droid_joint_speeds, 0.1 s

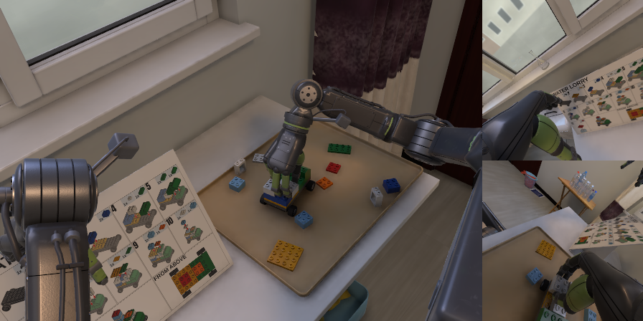R joints 37 41 -22 93 84 -96 -58, 458 -235 92, -1 0 -100, 6 100 0, 25, tips 15 25 124, 23 65 126, 6 66 125, -10 43 56, -22 42 51. L joints 95 48 -59 97 70 -98 42, 533 249 365, 0 0 -100, -100 0 0, 96, tips 15 12 123, 21 -106 124, 4 -106 125, -13 -107 122, -28 -104 102. Torso joints 372. Base. Camera 116 385 835, 45 -59 -67, -84 -53 -9

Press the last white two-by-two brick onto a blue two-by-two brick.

[0.11, -0.10, -0.10, -0.15, -0.05, -0.05, -0.02, 0.89, 0.000, 0.000, 0.000, 0.000, 0.000, 0.000, 0.000, 0.000, 0.000, 0.000, 0.000, 0.000, 0.000, 0.000, 0.000, 0.00, 0.00, 0.00, 0.00, 0.00, 0.00, 0.00, 0.00, 0.000, 0.000, 0.000, 0.000, 0.000, 0.000, 0.000, 0.000, 0.000, 0.000, 0.000, 0.000, 0.000, 0.000, 0.000, 0.000, 0.000, 0.000, 0.00]
